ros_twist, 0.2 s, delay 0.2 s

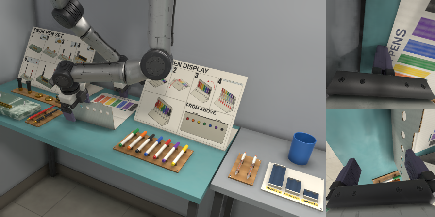R 33 46 109, 33 -7 -94, 92 -18 34, 94. L 403 -28 13, 18 -4 -98, -96 19 -18, 0. Base. Camera -965 -429 689, 88 13 -46, 18 -98 7

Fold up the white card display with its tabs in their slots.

right_twist: {linear: {x: 0.151, y: -0.030, z: -0.065}, angular: {x: -0.09, y: -0.35, z: 0.00}}
right_gripper: {position: 0.094}
left_twist: {linear: {x: 0.000, y: 0.000, z: 0.000}, angular: {x: 0.00, y: 0.00, z: 0.00}}
left_gripper: {position: 0.000}
cmd_vel: {linear: {x: 0.000, y: 0.000}, angular: {z: 0.00}}
